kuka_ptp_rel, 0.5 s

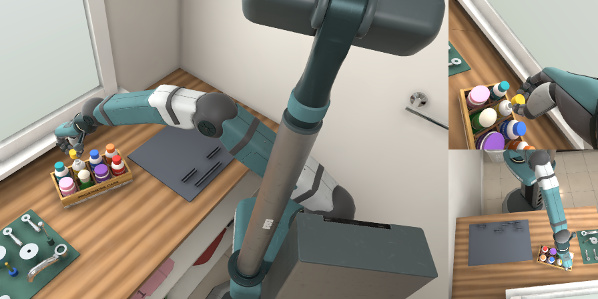R joints -72 57 62 24 0, 281 714 147, 0 0 -100, 32 95 0, 20, tips 16 29 124, 24 64 125, 7 64 125. Torso joints 656. Base. Camera -402 282 1013, 67 -3 -75, 8 -99 11

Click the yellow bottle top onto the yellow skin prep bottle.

PTP_REL {A1 0.01, A2 1.25, A3 1.03, A4 -2.29, A5 0.00}
GRIP(5.3)
